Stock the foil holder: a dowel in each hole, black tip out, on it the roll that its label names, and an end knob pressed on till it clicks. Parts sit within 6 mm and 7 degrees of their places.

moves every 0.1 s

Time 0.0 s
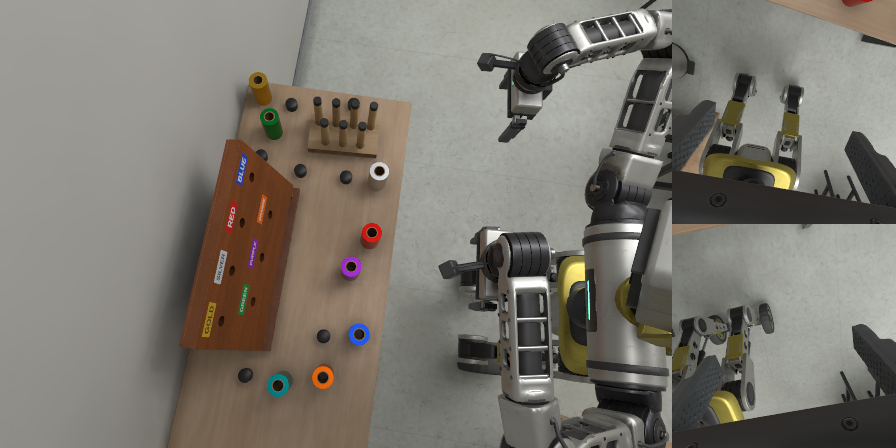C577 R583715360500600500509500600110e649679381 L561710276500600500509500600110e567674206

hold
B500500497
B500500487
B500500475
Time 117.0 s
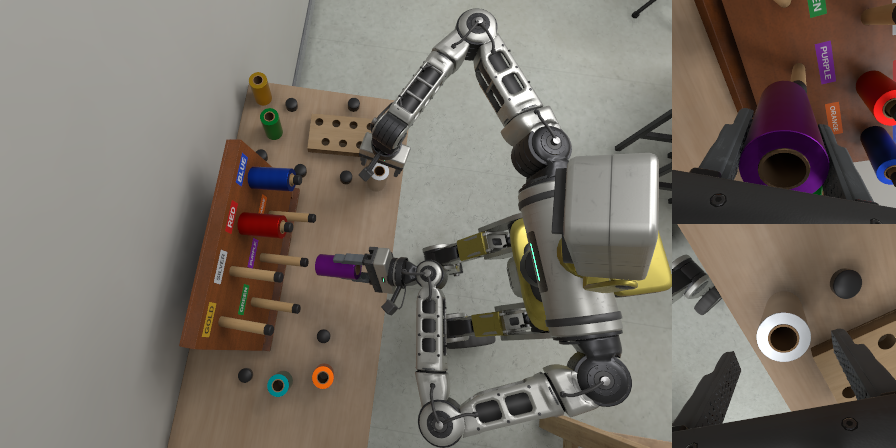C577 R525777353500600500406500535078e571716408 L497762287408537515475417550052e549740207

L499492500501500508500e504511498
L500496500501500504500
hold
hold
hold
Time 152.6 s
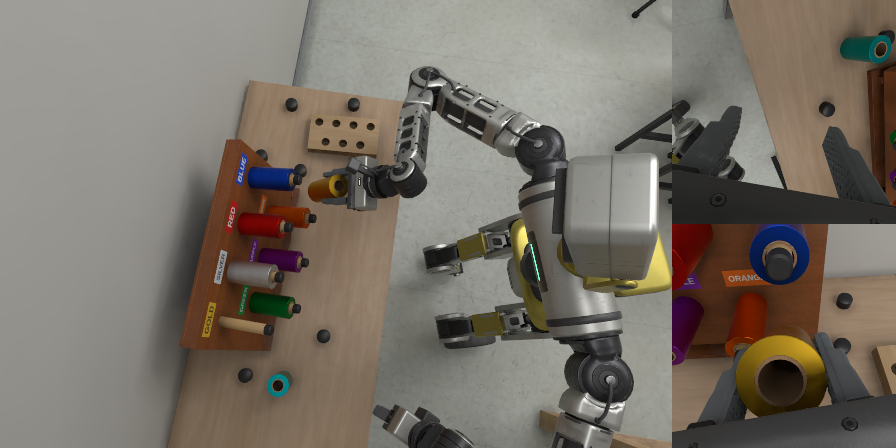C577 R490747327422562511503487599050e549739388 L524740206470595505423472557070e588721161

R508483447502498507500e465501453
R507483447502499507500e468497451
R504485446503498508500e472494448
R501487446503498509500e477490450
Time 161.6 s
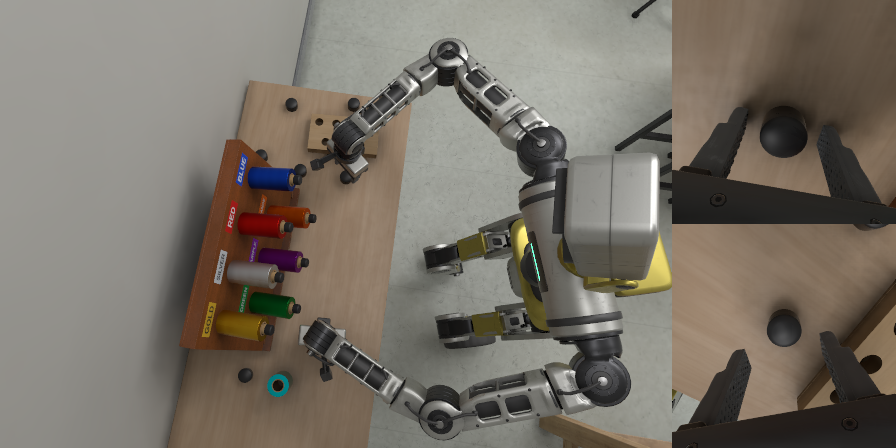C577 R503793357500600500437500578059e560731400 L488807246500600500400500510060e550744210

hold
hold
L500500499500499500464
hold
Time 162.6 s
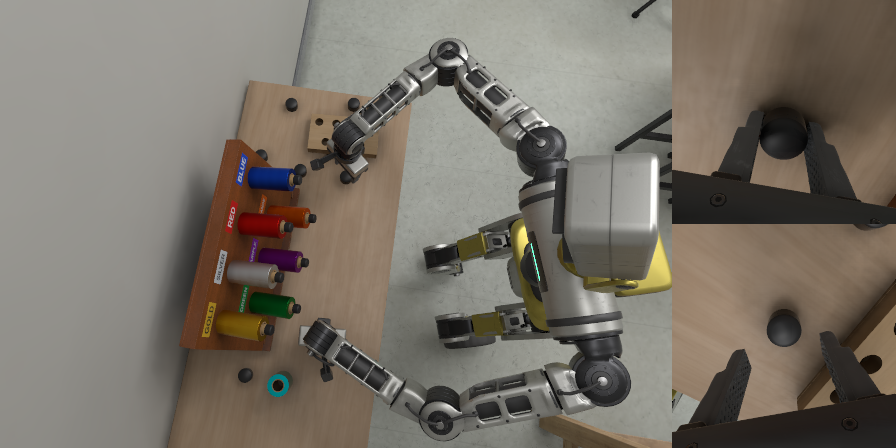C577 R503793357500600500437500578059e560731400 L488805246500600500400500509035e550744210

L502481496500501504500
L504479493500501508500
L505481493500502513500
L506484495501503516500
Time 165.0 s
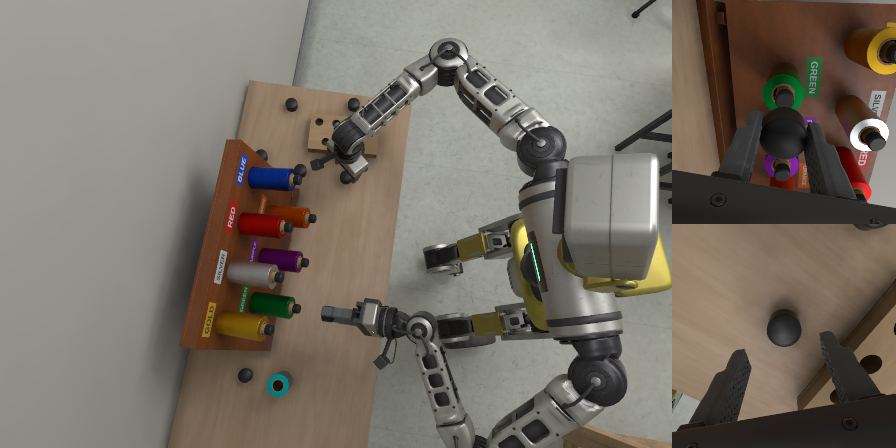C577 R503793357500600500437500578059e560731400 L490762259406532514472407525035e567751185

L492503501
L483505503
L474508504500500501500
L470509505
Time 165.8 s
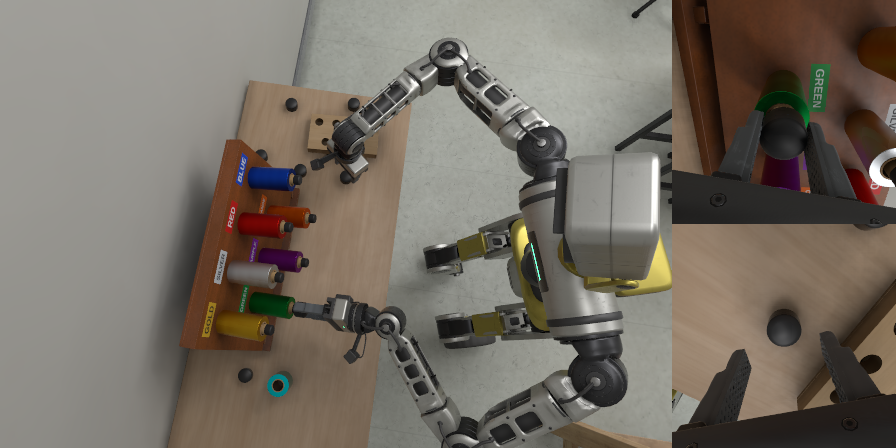C577 R503793357500600500437500578059e560730400 L473767262406531514473407525035e563754193

hold
hold
hold
L500500500
L500500500500500500510
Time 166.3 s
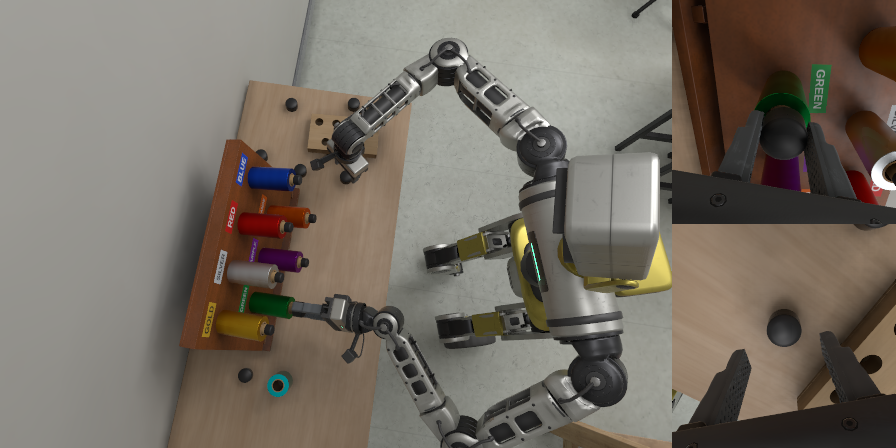C577 R503793357500600500437500578059e560730400 L473767262406531514473407525035e563755193

L500500500500500500509
hold
hold
L502500500
L514496498
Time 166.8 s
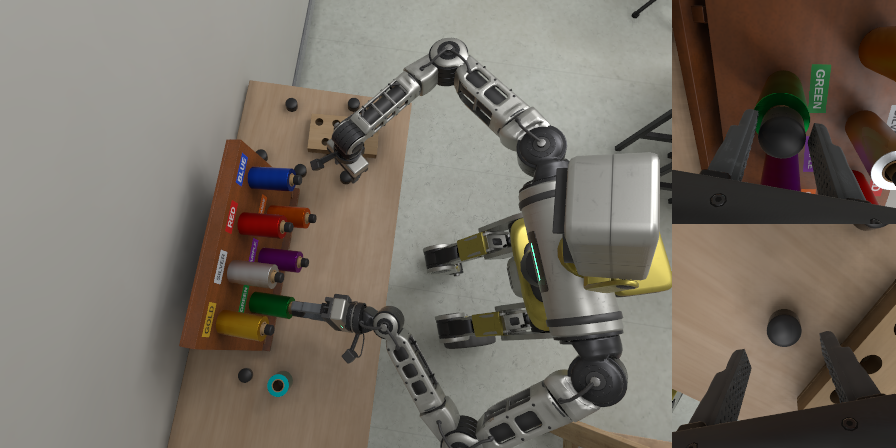C577 R503793357500600500437500578059e560730400 L473767262406531514473407525044e563755193

L524493497
L518494498
L506498499
R499501500
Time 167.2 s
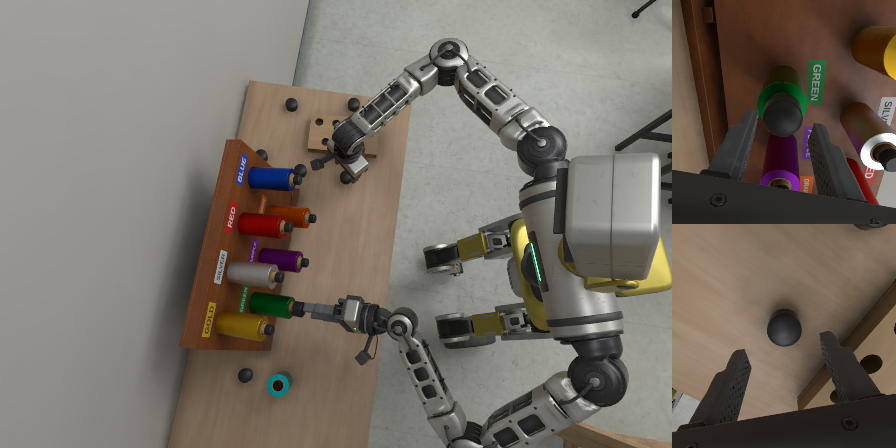C577 R503793357500600500437500578059e560730400 L480765261406531514473407525044e566755190

hold
L500500500500500500460
L500500500500500500460
L500500500500500500470
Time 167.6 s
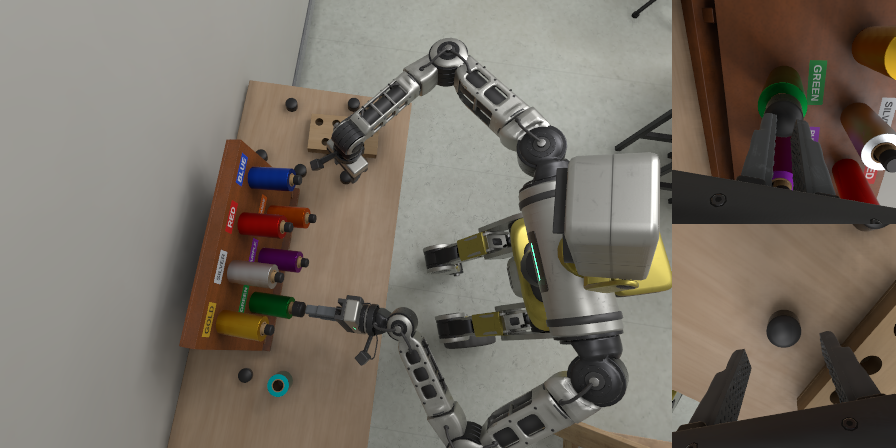C577 R503793357500600500437500578059e560731400 L480765261406531514473407525000e566755190

hold
R500504500 L496501501
R500513500 L489504502e494497504
R500523499 L485505503
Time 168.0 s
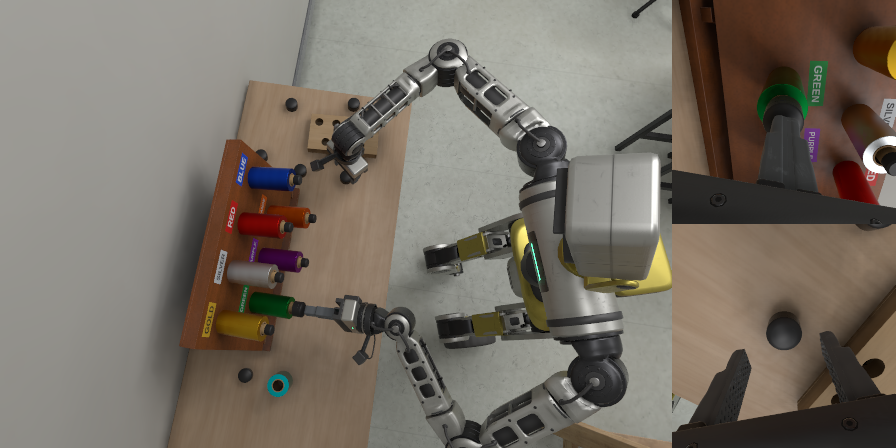C577 R503795357500600500437500578059e560731400 L478766261406531514473407525000e564755191

R500531499 L484505502
R499530500 L482507500
R498521501 L482508499
R497512501500500499464 L491506497
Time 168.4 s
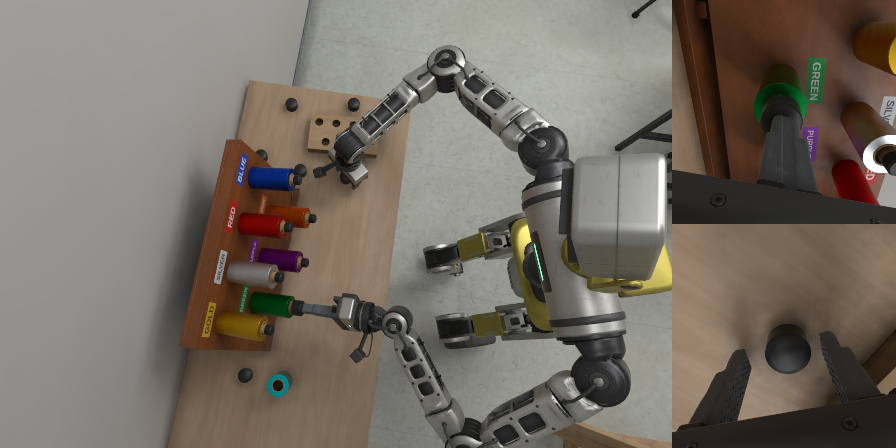C577 R504806356499600500437500578059e560735398 L477765263406530515474407525000e564755192

R497506500 L508500494
L515496495e506498490
L512495498
hold
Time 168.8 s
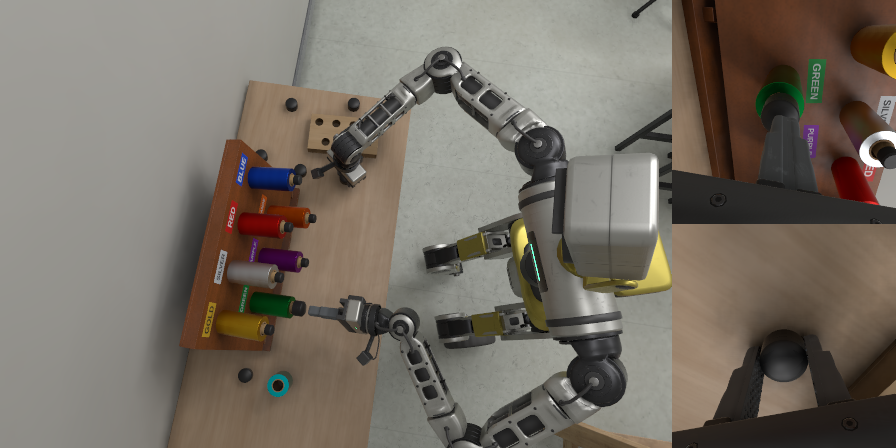C577 R503807356501600500437500578035e559736398 L481764261406531514473407525000e565755189

hold
hold
hold
hold
Le504507502
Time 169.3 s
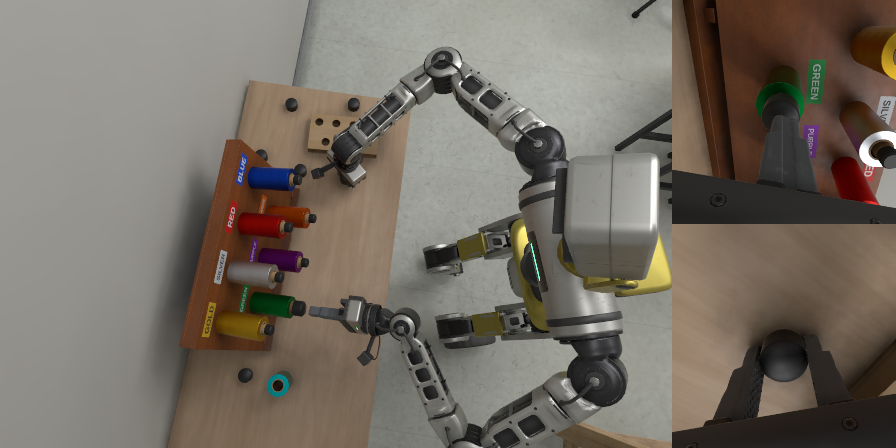C577 R503807356501600500437500578035e559736398 L481765261406531514473407525000e566755189

Le510520508
Le514528513
Le515530516
L500500500e516530519
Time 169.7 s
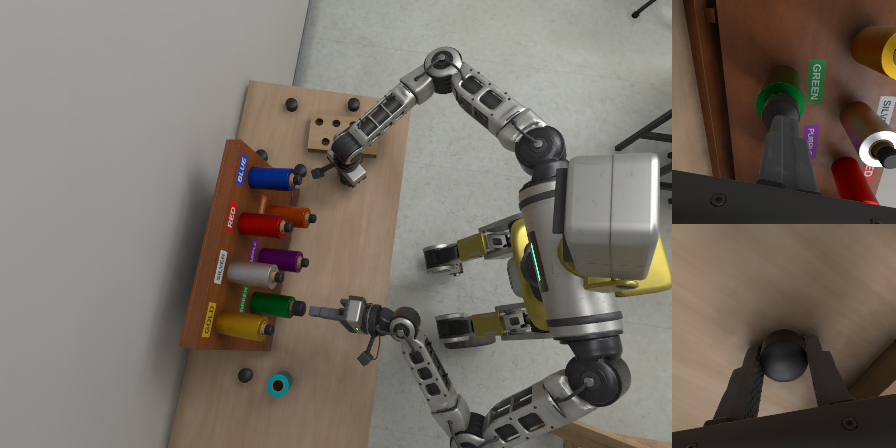C577 R503807356501600500437500578035e559736398 L481765261406531514473407525000e571765194

Le517529522
Le517527525
Le517525527
Le517523530
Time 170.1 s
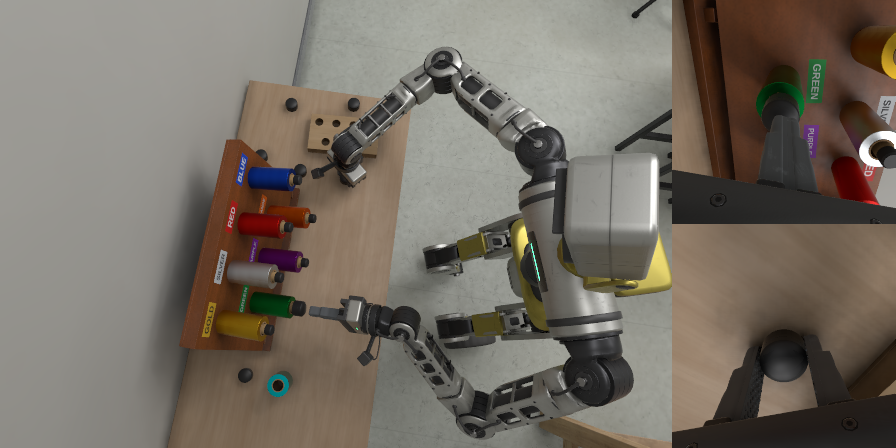C577 R503807356500600500437500578035e559736398 L481764261406531514473407525000e578777205

Le517520533
L500500500500500500540e517518534
R500496500 L504499497500500500540e514512522
R500490499500500501500 L509499491500500500540e512506503
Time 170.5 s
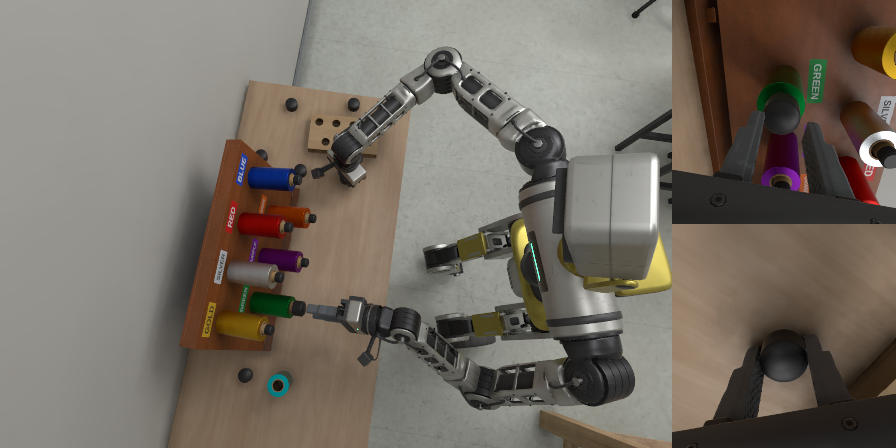C577 R503807356501600500437500578035e559736398 L482764261406531514473407525040e585784217

R498480493501500503500 L517497480500500500524e515504485
R497471485502499506500 L524497469e522503472
R494466474503498511500 L528497460e528500463
R492466466505497515500 L530497455e533496459
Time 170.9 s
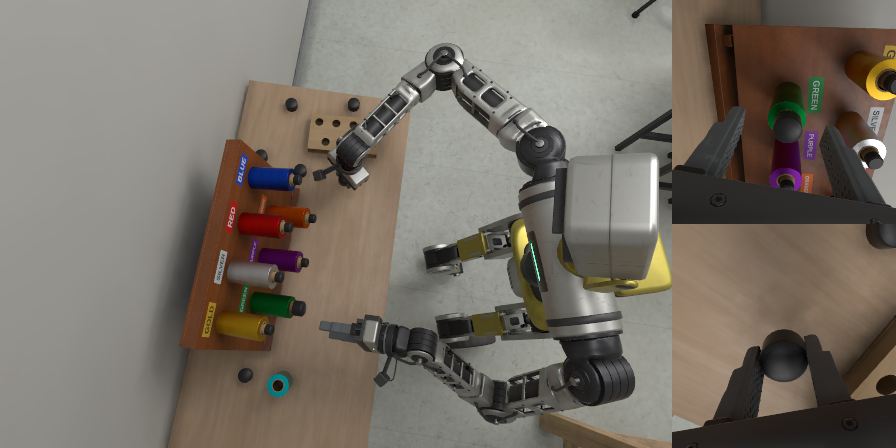C577 R501795350490600502436492577035e558733399 L492763248406531514473407525064e594785207

R491466461506496517500 L531497453e537492457
R491466459506496518500 L530497453e540486456
R490466458505497518500 L530497453e543480457
R489466458505497518500 L530497453e547474459
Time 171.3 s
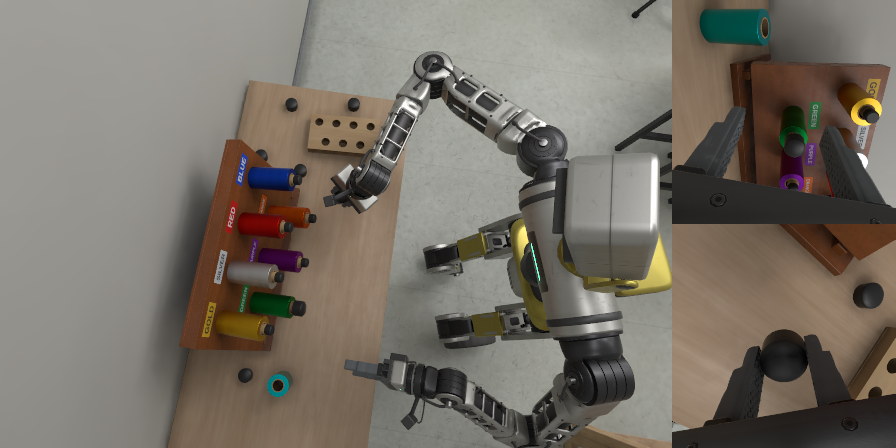C577 R498782335467594509437471572035e550732391 L504762230406531514473407525064e612779188

R489466457505497518500 L529497455e549469463
R488466456506496518500 L528497458e548465469
R488466456506496518500 L522497467e538470478
R488465457505497519500 L514498478e525479488
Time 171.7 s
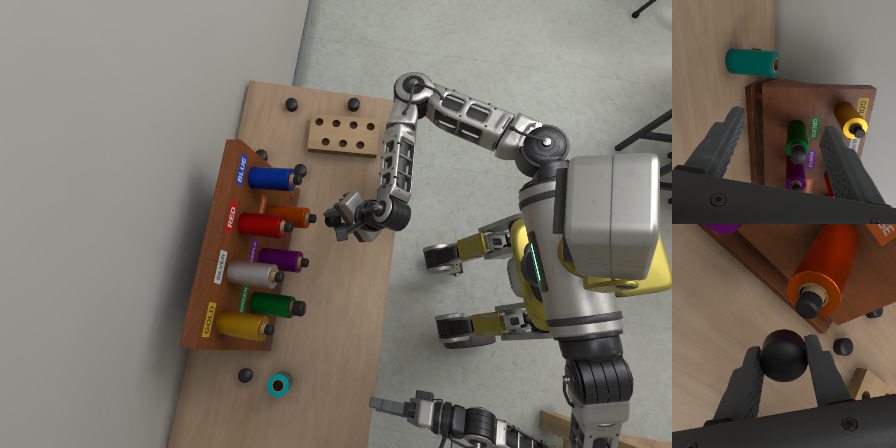C577 R493767316443581514444449566035e538730376 L516761211406531515473407525064e632765174

R488464457505497519500 L507499488e513489495
R488464457506496518500 Le505496499
R488465456506496518500
R487465457505497518500e488480457
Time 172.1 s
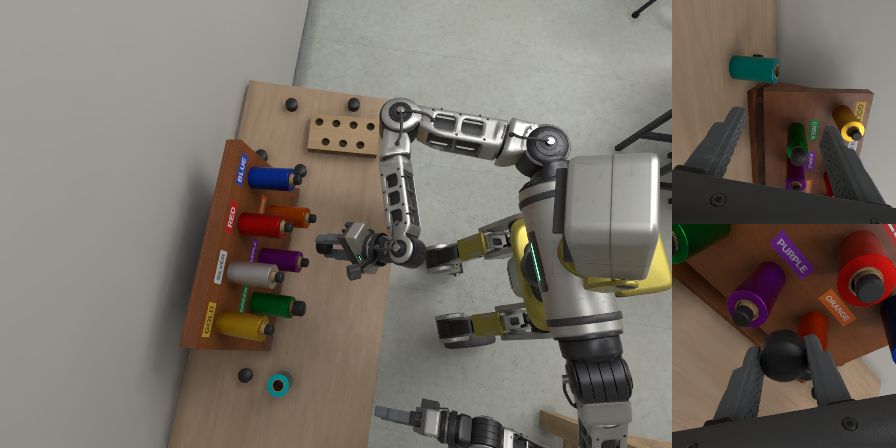C577 R487749294420557516460428557035e530724357 L519760207406531514473407525064e635762173

R488466459505497517500
R489466461505496517500
R492473469504497513500
R495483480503498509500
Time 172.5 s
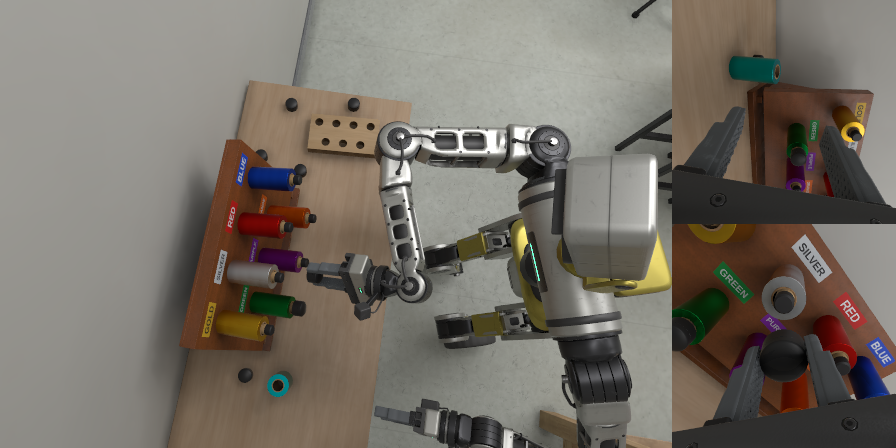C577 R483735278408536516476417550035e527716341 L519760207406531514473407525064e635763172

R497491490501499505500
hold
hold
R500501500
hold
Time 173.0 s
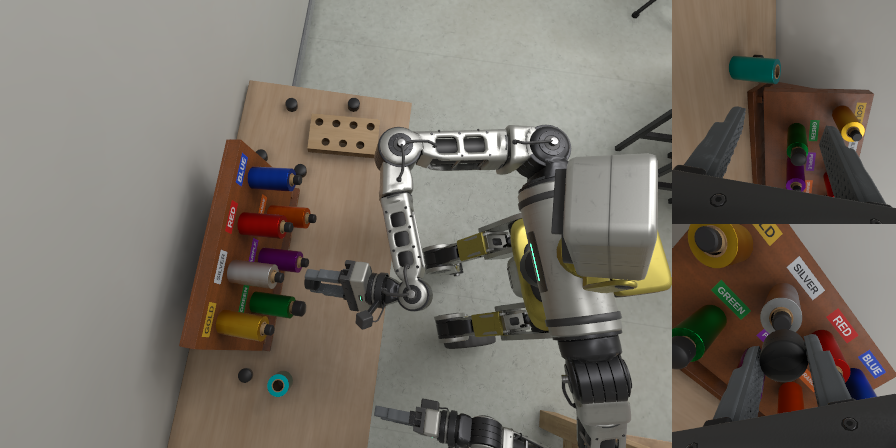C577 R482733275406531515480415549035e527715338 L519760207406531514473407525064e635763173

R498501500
R491504502
R483507503
R475510504
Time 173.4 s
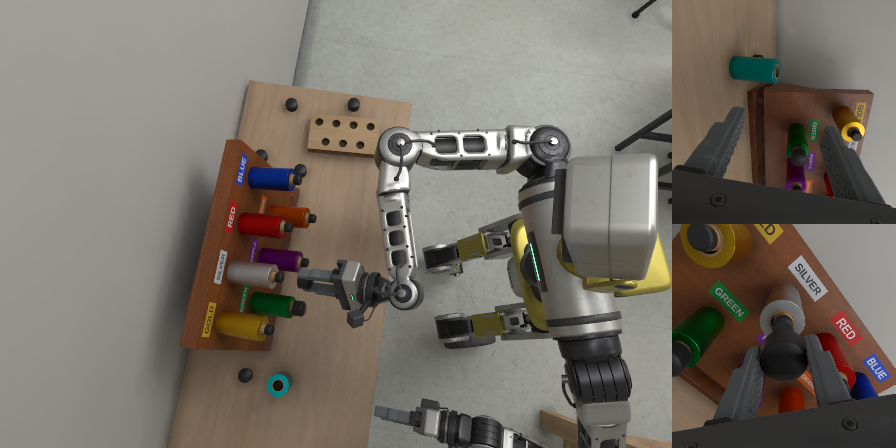C577 R477735276406531516480415549035e527716339 L519760207406531514473407525064e635763173

R471510504
R475509504
R482507503
R489504502e500499501
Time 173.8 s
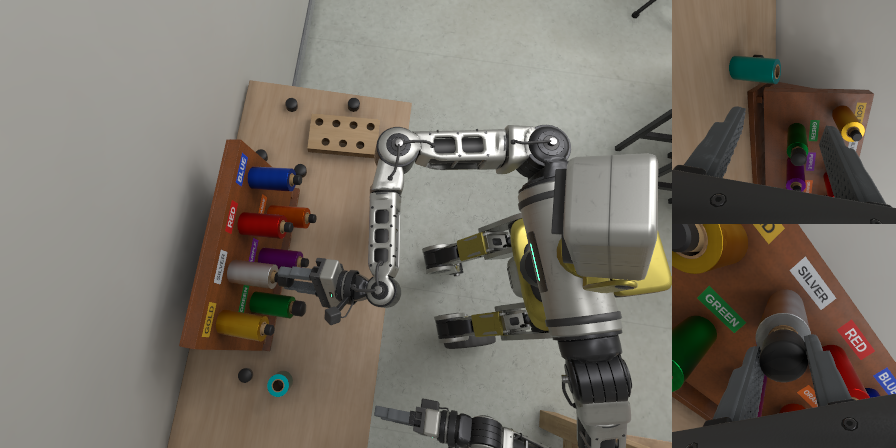C577 R468739277406531515480415549035e527719340 L519760207406531514473407525064e635763173

R492503501
hold
hold
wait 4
R501500500
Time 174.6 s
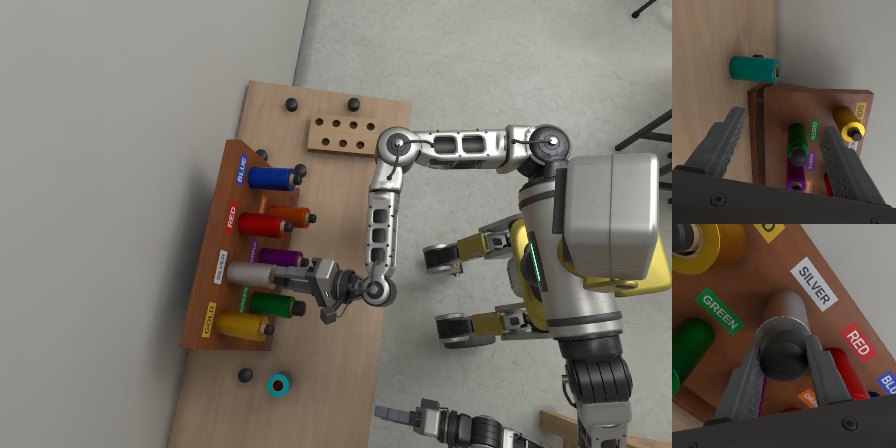C577 R466739277406531515480415549035e527718340 L519760207406531514473407525064e635762173

hold
hold
R500500500500500500510
R500500500500500500509
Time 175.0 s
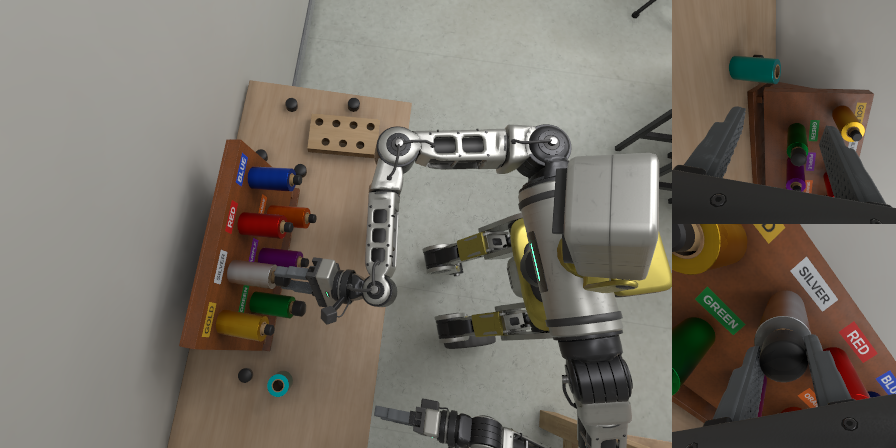C577 R466739277406531515480415549044e527718340 L519760207406531514473407525064e635762173

hold
hold
hold
R510496499
R523491497
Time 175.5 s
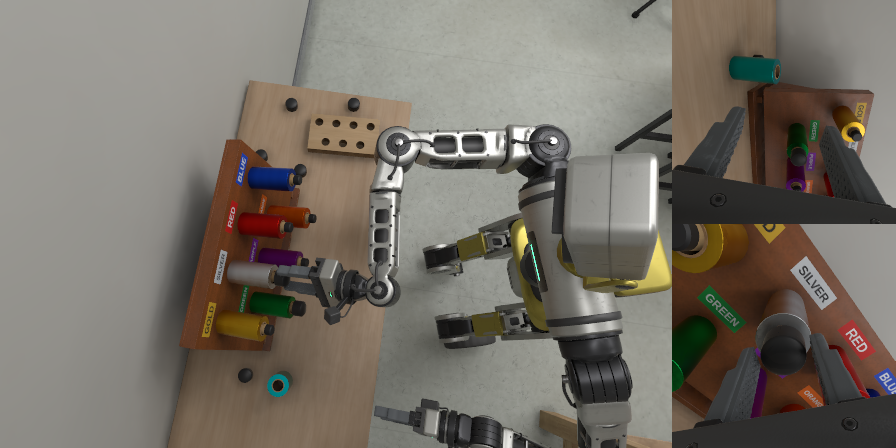C577 R469738277406531515480415549044e527718340 L519760207406531514473407525064e635762173

R521492497
R509497499
R501500500
hold
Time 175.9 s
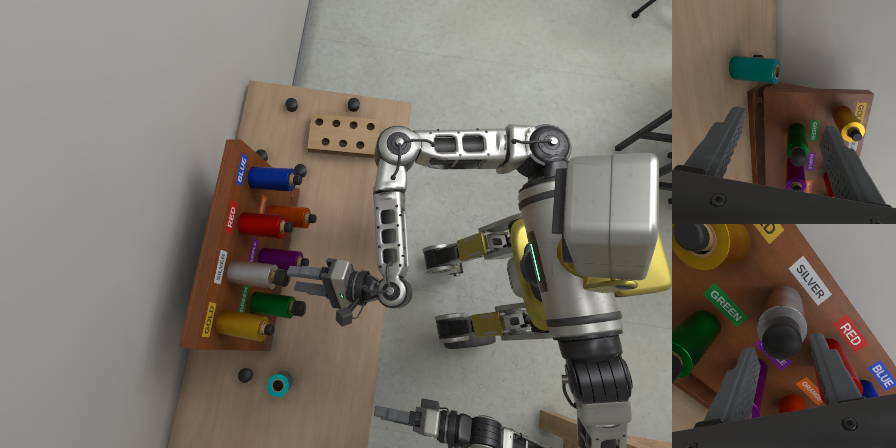C577 R473737276406531515480415549044e527717340 L519760207406531514473407525064e635762173

R500500500500499500460
R500500500500499500460
R500500500500500500460
R500500500500500500489
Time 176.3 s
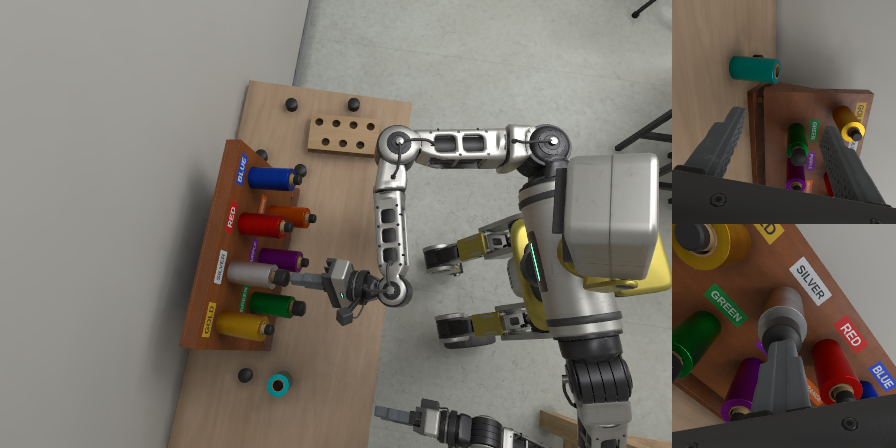C577 R473737276406531515479415549000e527717340 L519760207406531514473407525064e635762173

R498501500
R491503501
R486505502
R484505503
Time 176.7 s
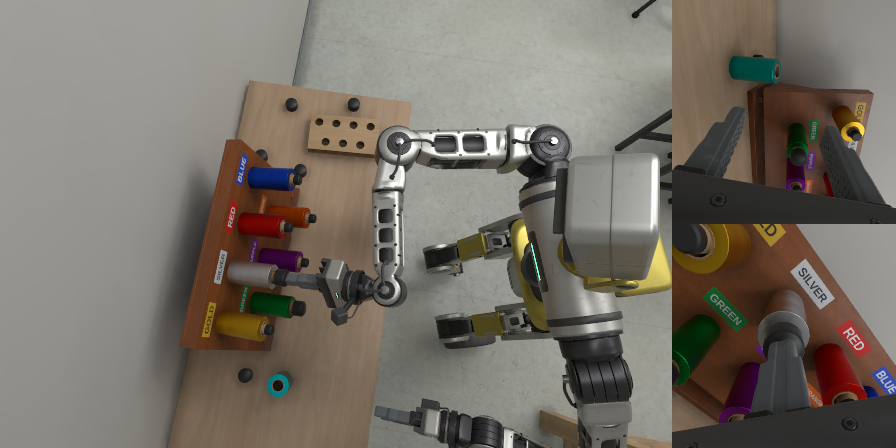C577 R470737276406531514479415549000e527718341 L519760207406531514473407525064e635762173

R482506505
hold
R489506507
R504501505e499496501
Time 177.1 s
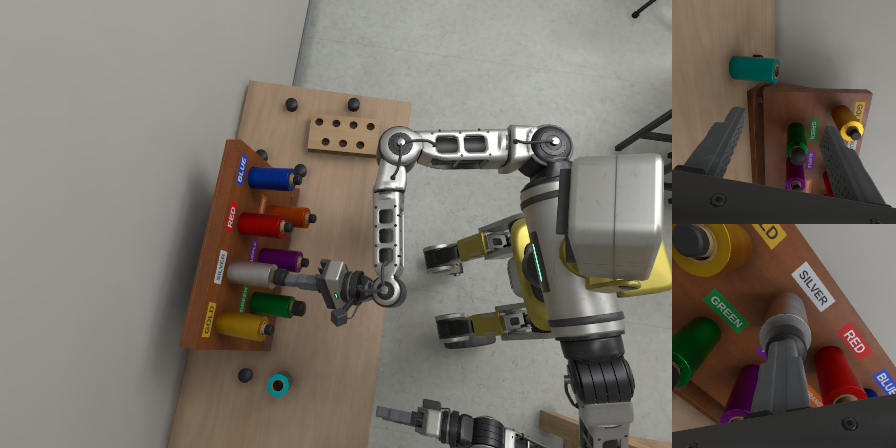C577 R470737276406531513479415549000e527719340 L520760207406531514473407525064e635762173

R515496502e500494499
R515495498e500496498
R508497498e500499498
Re500500499
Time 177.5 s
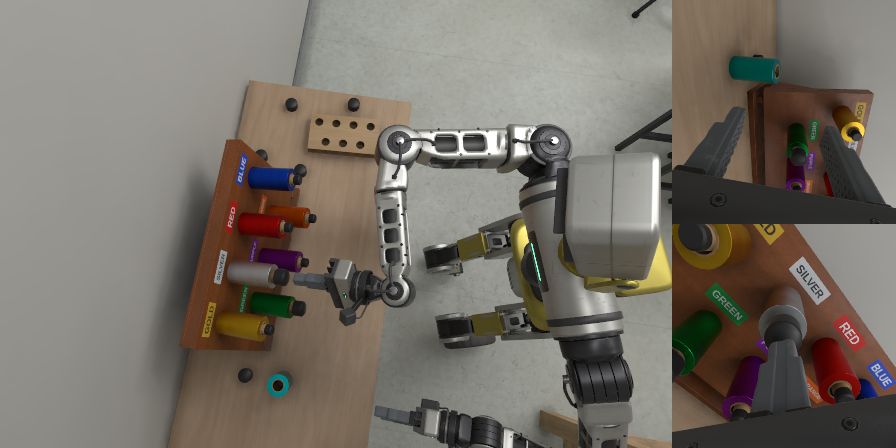C577 R474736276406531515479415549000e527717340 L519760207406531514473407525064e635762173

hold
R502499500
R507499500
R513499500
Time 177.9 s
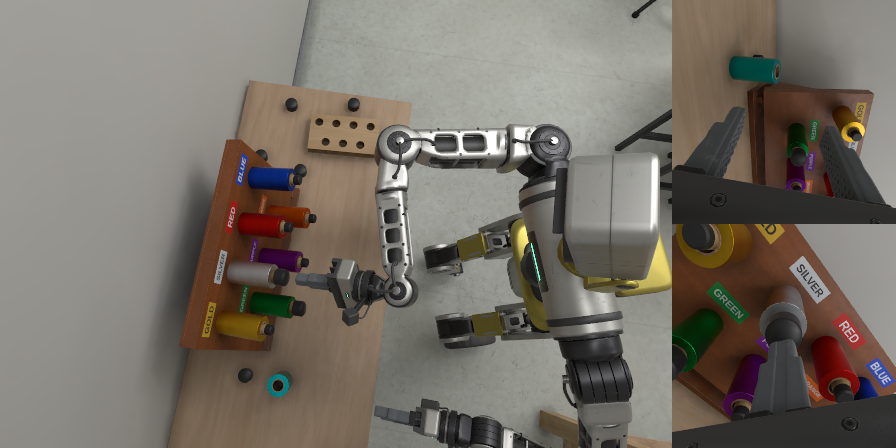C577 R477736276406531514479415549000e527717340 L519760207406531514473407525064e635762173

R520499501
R524499502
R520499502
R513500502
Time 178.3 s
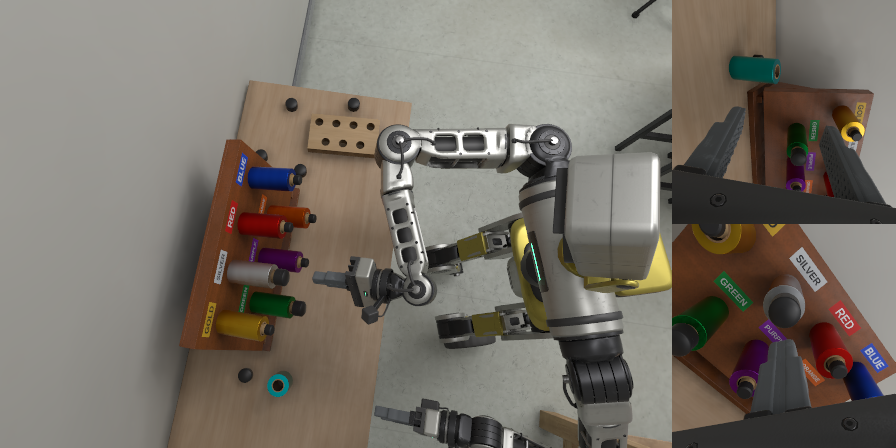C577 R485735277406531514479415549000e527717341 L519760207406531514473407525064e635762173

R506500500
R502500500
hold
hold
B501500498
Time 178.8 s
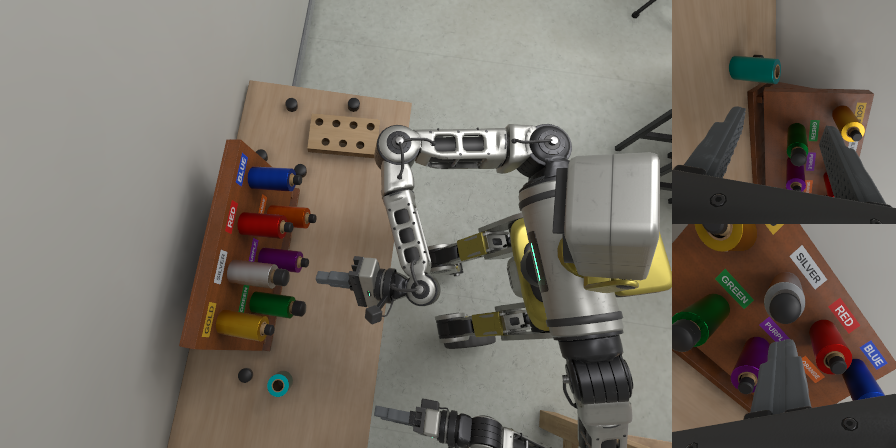C577 R486735277406531515479415549000e527717340 L519760207406531514473407525064e635762173

B501500490
B502500477
R500500501 B502500463
R499500502500501500500 L499500501 B503500450
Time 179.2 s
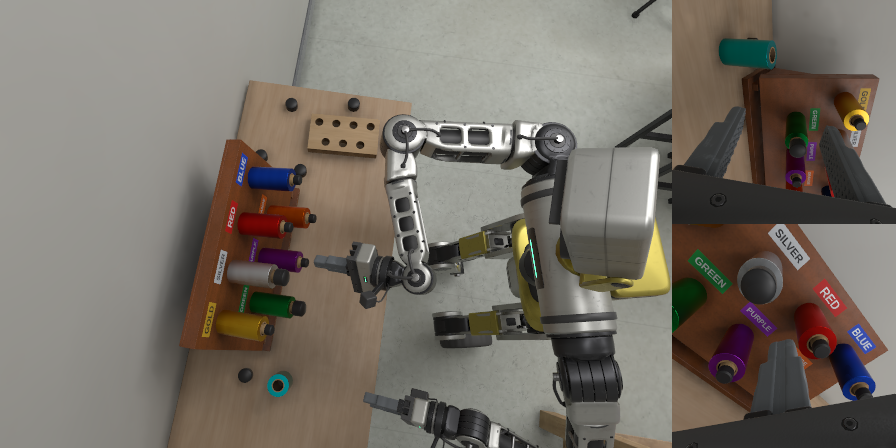C577 R485735288408531522484415551000e530717346 L512760216408531522475407527064e627762172

B504500440
B505500433
B505499429
L500500501 B505499428
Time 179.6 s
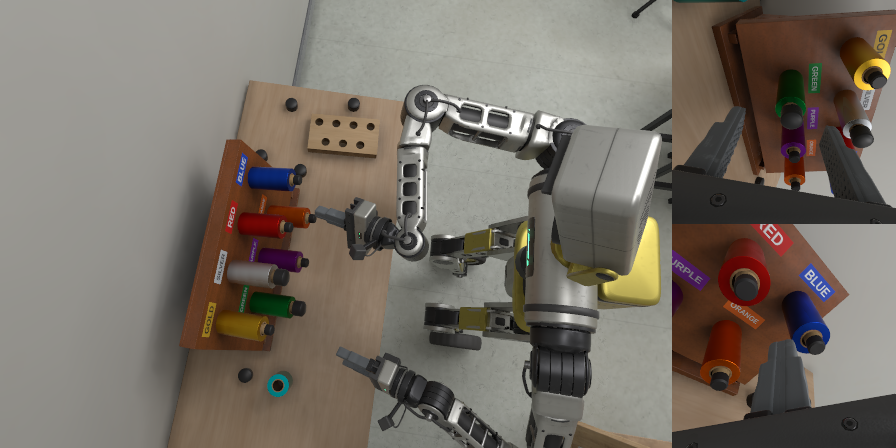C577 R486735317415531542495415553000e542717363 L497760240414531541481407532064e602762173

R501500501 B504500430
B504500435
B504500443
B503500454
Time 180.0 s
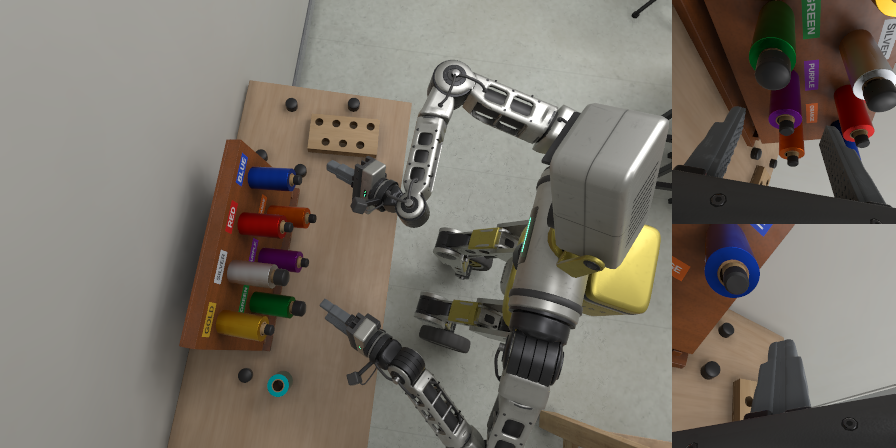C577 R493735342424531557505415553000e557718378 L489760264423531556488407535064e578762179

R499501499 L500500499 B502500467
R500500498 B501500481
hold
R499500499 L500500498
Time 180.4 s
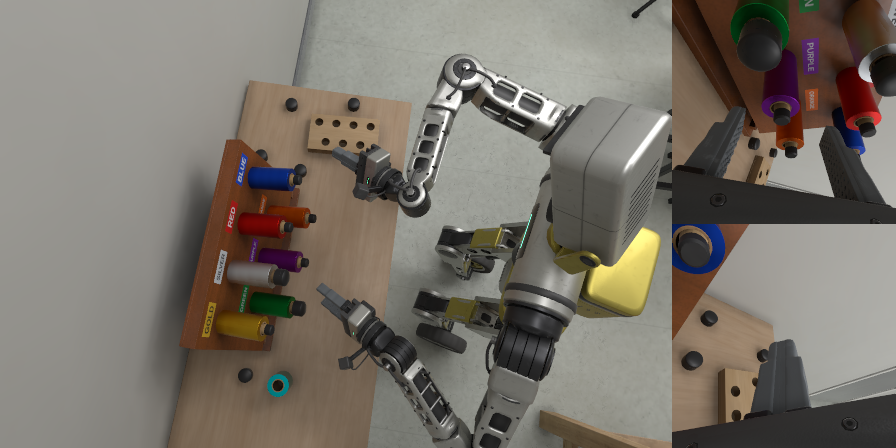C577 R495736348427531561507415553000e563718381 L488760271426531560489407535064e571762182

hold
R500500500
hold
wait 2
Le502504503
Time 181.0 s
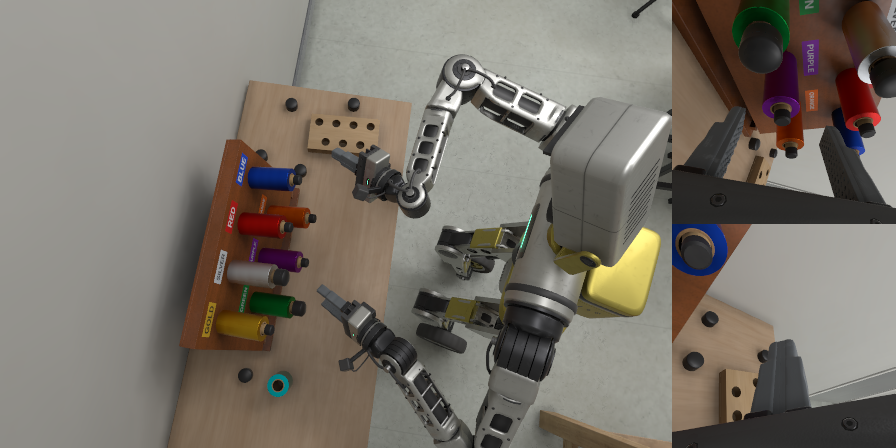C577 R495736347427531561507415553000e562718381 L488760270426531560489407535064e571762182

Le506513510
Le509521516
Le510525520
Le510525523
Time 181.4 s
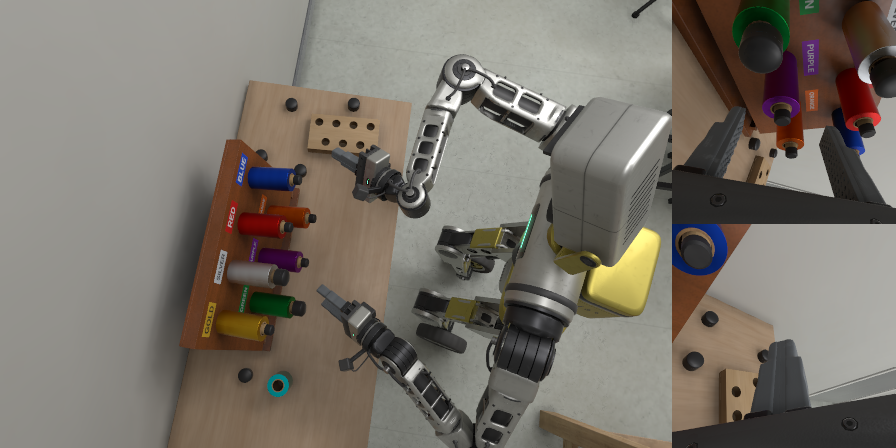C577 R495736347427531561507415553000e562718381 L488760270426531560489407535064e574770188

Le510524525
Le509523527
L500500500500500500479e508522529
L498500497499501499500e503513519
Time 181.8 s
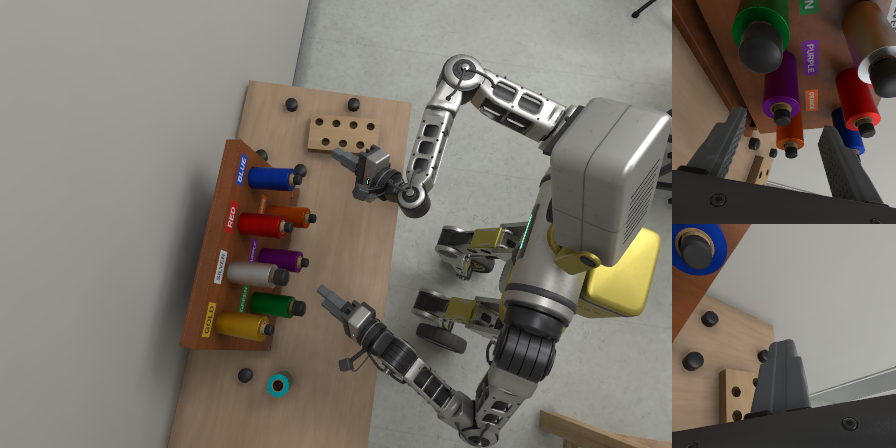C577 R495736347427531561507415553000e562718381 L488760270426531560489407535047e578780200

L496500493496502499500e494499501
L492501486492503497500e485486483
L488500478489505495500e476476472
L485499473486507494500
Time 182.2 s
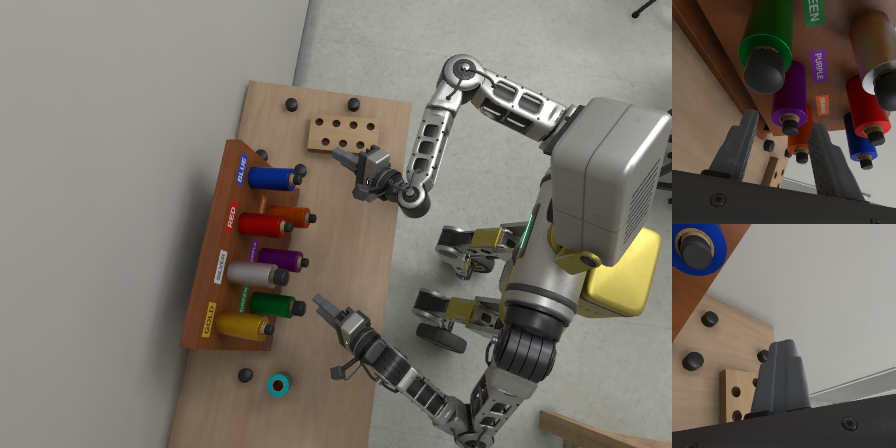C577 R495736347427531561507415553000e562718381 L485760264431541560487412545043e572775195

L483499470485508494500
L480500469484508494500
L478503469484508494500
L474507470484508494500
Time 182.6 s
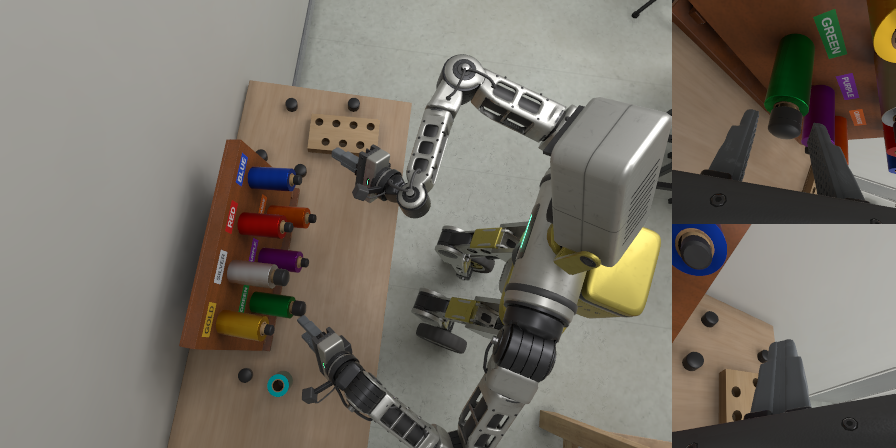C577 R495736347427531561507415553000e562718381 L476761251443560555487426566043e561760184

L471510472484508493500
L468512472483508493500
L467512471483507494500
L468515472484507494500
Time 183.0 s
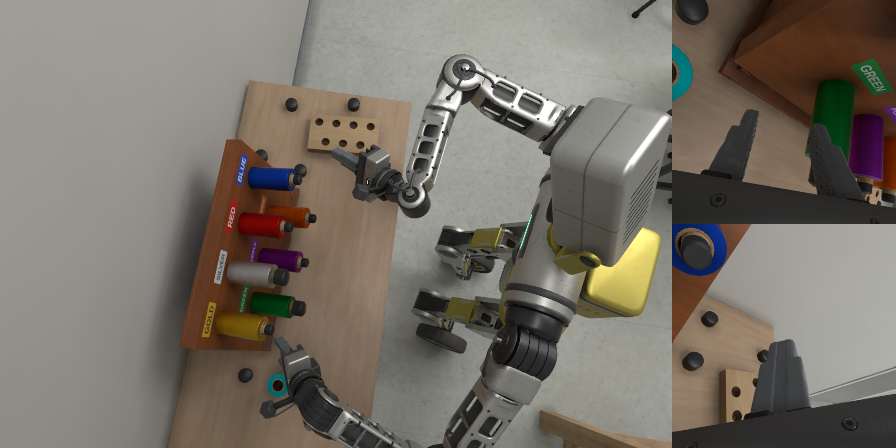C577 R495736347427531561507415553000e562718381 L463765238456578544489447584043e547745181

L469518475484507494500
L471522479484508494500
L474526484484508494500
L476530488483508494500
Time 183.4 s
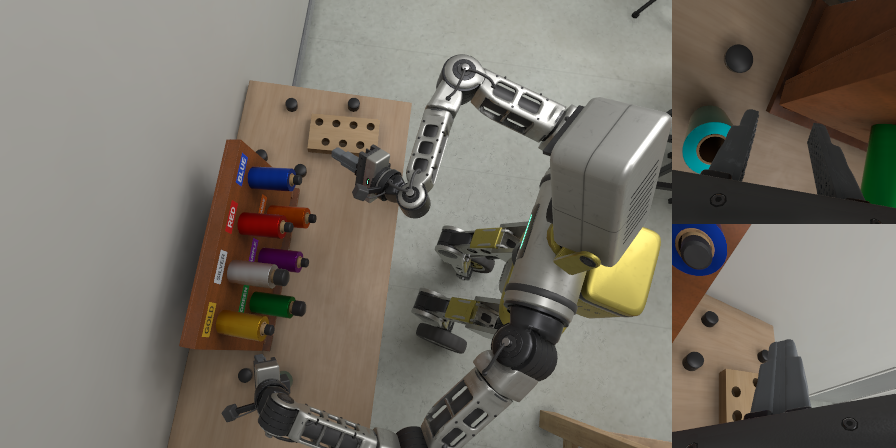C577 R495736347427531561507415553000e562718381 L450775228469591529496469595043e534744191

L477531490483508494500
L478530490484508495500
L479528490485507495500
L483523492488505496500
